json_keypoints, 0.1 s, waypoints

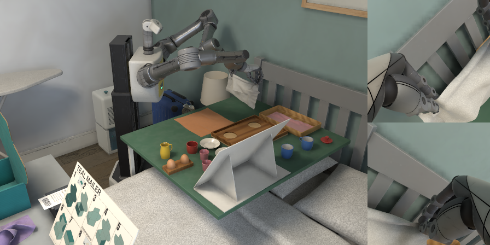R 699 -141 211, 31 16 -94, 84 41 35, 0, tips 18 47 133, 25 57 135, 7 59 135, -11 52 131. L 572 3 204, 14 6 -99, -91 -39 -15, 0, tips 17 -44 136, 25 -55 136, 6 -54 137, -11 -52 132. Base. Camera 449 -2114 978, -8 88 -47, 100 8 -1
{"right": {"points": [661.1, -160.0, 323.0, 690.5, -145.4, 207.2, 707.3, -137.1, 214.2], "thumb": [18.1, 47.3, 133.0], "index": [25.3, 56.7, 135.2], "middle": [6.7, 58.8, 135.2], "ring": [-11.4, 52.0, 131.0]}, "left": {"points": [556.2, -3.7, 322.8, 563.3, -0.5, 202.7, 581.5, 7.3, 205.6], "thumb": [17.2, -43.5, 136.1], "index": [25.3, -55.3, 136.1], "middle": [6.0, -54.5, 136.7], "ring": [-11.4, -51.8, 131.6]}, "base": [0.0, 0.0, 0.000]}

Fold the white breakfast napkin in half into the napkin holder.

{"right": {"points": [685.8, -137.1, 324.1, 713.8, -124.1, 207.7, 730.9, -116.2, 214.4], "thumb": [18.1, 56.4, 130.0], "index": [23.3, 50.3, 133.1], "middle": [6.5, 55.3, 134.0], "ring": [-11.4, 51.9, 131.0]}, "left": {"points": [580.9, 18.8, 313.5, 587.4, 21.4, 193.3, 605.5, 29.2, 196.1], "thumb": [19.2, -62.8, 130.1], "index": [23.0, -44.7, 132.1], "middle": [6.1, -49.7, 133.8], "ring": [-11.4, -52.3, 131.6]}, "base": [-0.1, -0.1, -0.001]}
